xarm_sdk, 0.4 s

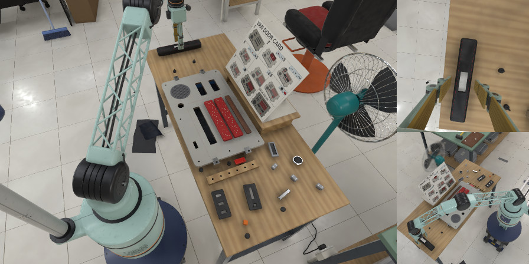R 911 -550 69, 0 1 -100, -100 3 0, 75. Base. Camera -403 -177 1036, 53 -20 -82, -36 -93 0
arm.set_servo_cartesian([911.4, -549.7, 69.4, 179.8, 0.3, -91.7])
arm.set_gripper_position(364)
base.move(0.0, 0.0, 0.0)

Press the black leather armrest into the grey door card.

arm.set_servo_cartesian([911.1, -550.2, 53.7, 180.0, 0.2, -91.7])
base.move(-0.1, 0.0, 0.0)
